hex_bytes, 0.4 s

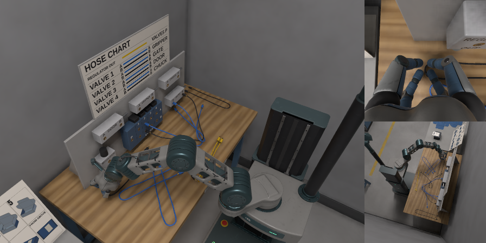R -348 1074 706, -42 87 27, 90 35 26, 21, tips 0 -20 158, 20 0 158, 0 20 157, -20 0 157. Base. Camera 1146, 1 69 73, 100 -1 0

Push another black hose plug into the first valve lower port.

74F8C09C98017FA7F3DDB800800800800800800800800800800800800800800800
